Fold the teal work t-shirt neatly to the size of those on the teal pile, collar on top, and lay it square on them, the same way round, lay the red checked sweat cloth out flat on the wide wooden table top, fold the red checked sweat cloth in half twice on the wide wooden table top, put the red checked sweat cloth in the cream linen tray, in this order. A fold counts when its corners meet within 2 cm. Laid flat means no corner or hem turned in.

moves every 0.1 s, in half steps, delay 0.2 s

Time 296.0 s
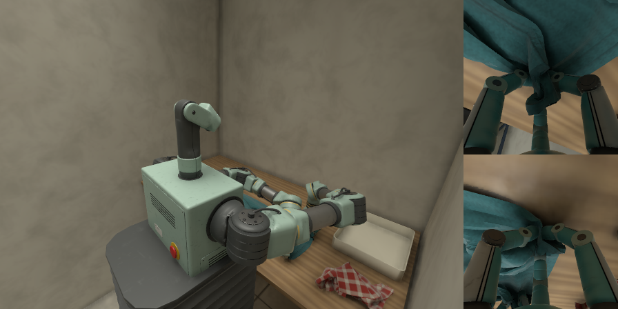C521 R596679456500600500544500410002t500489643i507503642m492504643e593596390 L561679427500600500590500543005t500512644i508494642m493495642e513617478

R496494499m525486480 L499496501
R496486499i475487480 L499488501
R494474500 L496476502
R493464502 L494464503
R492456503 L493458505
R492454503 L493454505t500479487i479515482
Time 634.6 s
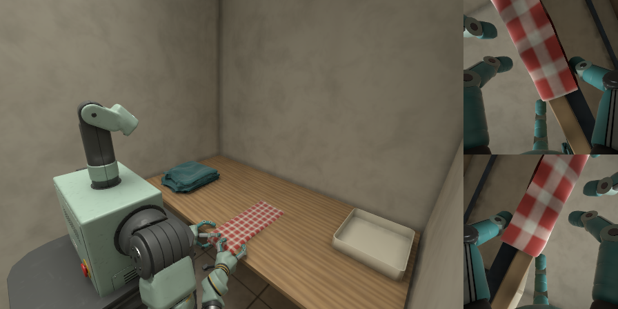C521 R505683436527522594517403518078t500453646i541523646m459523646e487672311 L484683458592522531483597482078t500547646i541476646m459477646e359670443

R487490484t500502500i497498500m503498500 L484490485t500498500i497502500m503502500
R484488485t500506500i493496499m507496499 L484490485t500494499i493504499m507504499
R486486486t500505500i496498500m504498500 L487488484t500495500i496502500m504502500
R486484486t500504500i496498500m504498500 L487486484t500496500i496502500m504502500
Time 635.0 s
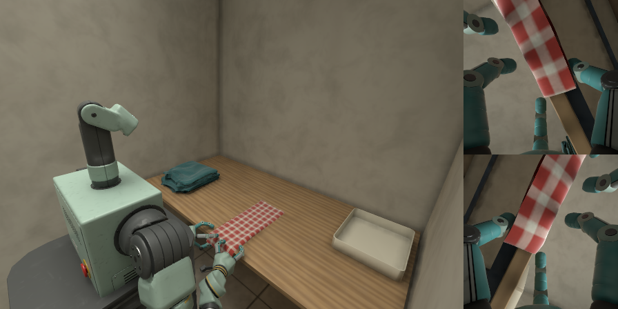C521 R503683434527522594517403518072t500455646i538522646m462522646e485672308 L482682456592522531483597482072t500545646i538478646m462478646e357670441

R487484487t500504501i498499501m502499501 L489484486t500496501i497501501m502501501
R489484486t500502500i497498500m503498500 L487484487t500496501i497502501m504502501
R489484488i499499500m501499500 L489484488t500496500i496502500m504502500
R492482491t500505500i496498500m504498500 L490484490t500495500i496503500m505503500
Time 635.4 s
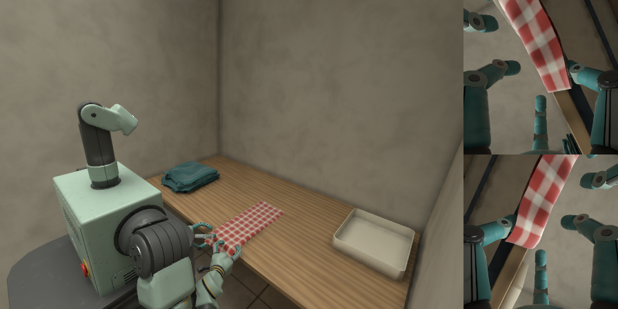C521 R501680432527522594517403518060t500461647i533519646m467519646e484672306 L479681454592522531483597482060t500539646i533481646m467481646e355670440

R494484492i496498500m504498500 L494484492t500494500i496503500m504503500
R495486493t500505500i496498500m504498500 L495488493t500495500i496502500m504502500
Rt500505500i496498500m504498500 L497490495t500498499m503502499
R497494497t500504499i496498499m504498499 L498492496t500494498i493504498m508504497
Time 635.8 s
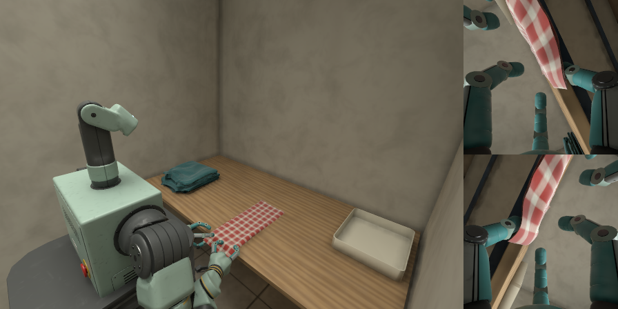C521 R500678430527522594517403518052t500466647i529517646m471517646e483671305 L478678452592522531483597482049t500533647i528484646m472484647e354669440

Rt500502500i499499500m501499500 Lt500499500i499501500m501501500
Rt500502499i497498499m503498499 Lt500496500i496502499m504502499
Rt500501501i500500501m500500501 Lt500502501i502499501m497498501
Rt500503499i497498499m503498499
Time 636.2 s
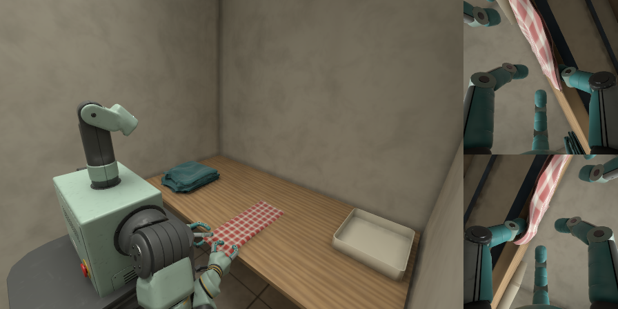C521 R499677430527522594517403518043t500470646i525515646m475515646e483671305 L478677452592522531483597482037t500527646i523487646m478487645e354669440

Rt500500501i501500501m499500501
Rt500499500
Rm499501501 L498498499
Rt500502500i499500500m502500500 Lt500499500i499501500
R498498499t500504499i496498498m504498498 L498500499t500498499i497502499m502501499
R498500499t500501500i499500500m501499500 L498502499t500499500i499500500m500500501
R497502497t500501500i499499500m501499500 L497502497t500496500i497501500m503502500
